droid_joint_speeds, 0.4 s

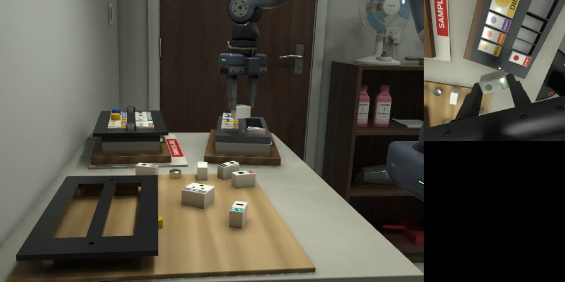R joints 28 37 83 1 60 34, 480 -216 151, 0 1 -100, -88 -47 -1, 44. Torso joints 504. Base. Camera 664 823 308, -11 -97 -23, -99 10 2

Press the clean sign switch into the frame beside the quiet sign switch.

[0.35, -0.01, 0.09, -0.01, -0.07, 0.99, 0.69, 0.000, 0.000, 0.000, 0.000]
